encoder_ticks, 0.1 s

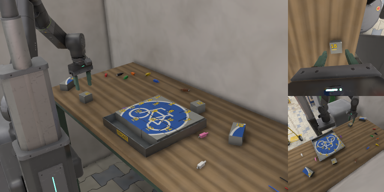R joints 42 31 100 -1 49 125, 323 -330 935, -1 0 -100, -22 97 0, 60. Torso joints 456. Camera -1097 134 1555, 79 -44 -43, -52 -85 -7
2529,2397,3188,2042,2610,3472,60,456

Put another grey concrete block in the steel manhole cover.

2530,2406,3191,2043,2597,3470,60,456
